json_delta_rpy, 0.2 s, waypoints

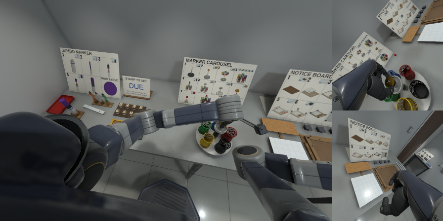R 421 -475 252, 14 2 -99, 74 -67 9, 22, tips 17 21 107, 17 72 108, 6 44 74, -10 40 66, -21 39 60. L 471 -107 191, 0 0 -100, -95 32 0, 16, tips 14 -25 124, 15 -68 125, 6 -45 64, -10 -42 57, -22 -41 52. Base. Camera 102 27 681, 55 23 -81, 39 -92 0

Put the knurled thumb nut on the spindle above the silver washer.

{"right": {"position": {"x": 0.0, "y": -0.1, "z": 0.0}, "thumb": {"thumb_x": -0.8, "thumb_y": -0.1, "thumb_z": 0.0}, "index": {"index_x": -0.3, "index_y": -0.6, "index_z": 0.2}, "middle": {"middle_x": 0.0, "middle_y": 0.0, "middle_z": 0.1}, "ring": {"ring_x": 0.0, "ring_y": 0.1, "ring_z": -0.5}, "little": {"little_x": 0.2, "little_y": -0.1, "little_z": 0.0}}, "left": {"position": {"x": 0.0, "y": -0.1, "z": 0.0}, "grip": 0.22, "thumb": {"thumb_x": 0.3, "thumb_y": 3.4, "thumb_z": 0.2}, "index": {"index_x": 0.2, "index_y": -3.2, "index_z": 0.1}, "middle": {"middle_x": 0.0, "middle_y": -0.1, "middle_z": 2.0}, "ring": {"ring_x": -0.1, "ring_y": 0.6, "ring_z": 2.1}, "little": {"little_x": 1.0, "little_y": 1.0, "little_z": 2.0}}, "base": {"forward": 0.0, "left": 0.2, "turn_left": 0.0}}
